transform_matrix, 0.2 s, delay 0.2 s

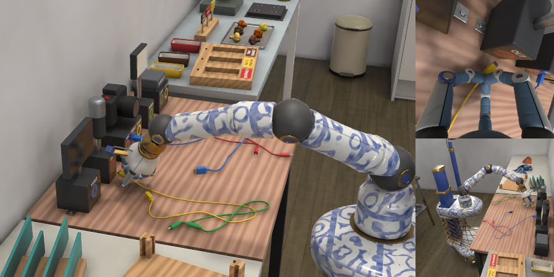R 729 30 24, 49 -33 -81, -16 -94 29, 0, tips 0 -9 133, 5 3 131, -7 6 134. Base. Camera 176 1529 989, 20 -86 -47, -97 -24 3
matrix: 0.858 -0.160 0.488 0.729 0.014 -0.943 -0.333 0.030 0.513 0.292 -0.807 0.024; gripper: 0.000; thumb: 0.000 -0.009 0.133; index: 0.005 0.003 0.131; middle: -0.007 0.006 0.134
base: 0.000 0.000 0.000

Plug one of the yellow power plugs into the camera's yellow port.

matrix: 0.850 -0.078 0.520 0.724 0.086 -0.955 -0.284 -0.010 0.519 0.286 -0.805 0.062; thumb: 0.000 0.004 0.123; index: -0.008 -0.004 0.119; middle: 0.009 -0.005 0.119
